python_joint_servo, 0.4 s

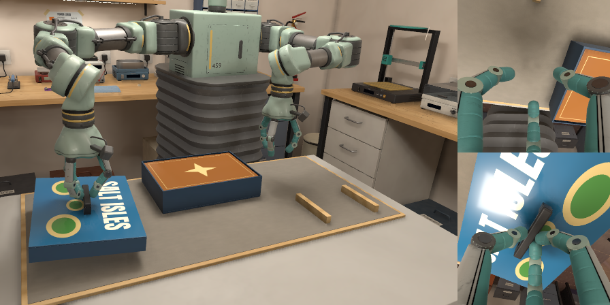R joints 93 74 -101 75 -118 98 -106, 453 -592 108, 0 -1 -100, -23 -97 1, 10, tips 0 -18 146, 7 7 142, -7 7 143. L joints 90 5 -94 94 -123 103 -2, 451 -59 124, 1 0 -100, 53 -85 1, 59, tips 0 38 147, 32 -19 147, -33 -19 147. Torso joints 410. Base. Camera 1226 -780 501, -76 55 -36, 56 82 6
right.servo_j([1.620, 1.286, -1.765, 1.304, -2.058, 1.709, -1.848])
right.gripper.move(0.010)
right.move_thumb(0.000, -0.018, 0.146)
right.move_index(0.007, 0.007, 0.142)
right.move_middle(-0.007, 0.007, 0.143)
left.servo_j([1.571, 0.094, -1.641, 1.638, -2.150, 1.805, -0.035])
left.gripper.move(0.059)
left.move_thumb(0.000, 0.038, 0.147)
left.move_index(0.032, -0.019, 0.147)
left.move_middle(-0.033, -0.019, 0.147)
torso.move(0.410)
base.move(0.000, 0.000, 0.000)

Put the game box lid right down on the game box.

right.servo_j([1.705, 1.327, -1.723, 1.576, -2.155, 1.879, -1.413])
right.gripper.move(0.000)
right.move_thumb(0.000, -0.006, 0.141)
right.move_index(0.002, 0.001, 0.138)
right.move_middle(-0.001, 0.000, 0.139)
left.servo_j([1.571, 0.094, -1.641, 1.636, -2.150, 1.805, -0.036])
left.move_index(0.033, -0.018, 0.147)
